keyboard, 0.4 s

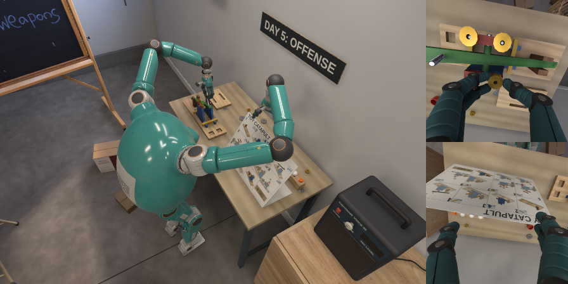R 254 865 887, -1 100 0, -64 0 77, 126, tips 0 -75 146, 12 74 147, -12 74 147. L -43 1027 1302, 0 100 -4, -56 3 83, 18, tips 0 17 144, 12 -19 146, -12 -17 145. Base. Camera 1204, 0 75 66, 100 1 0

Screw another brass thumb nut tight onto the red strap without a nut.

L> d2 f1 k1 e51 l1 x16 thumb 0 1 1
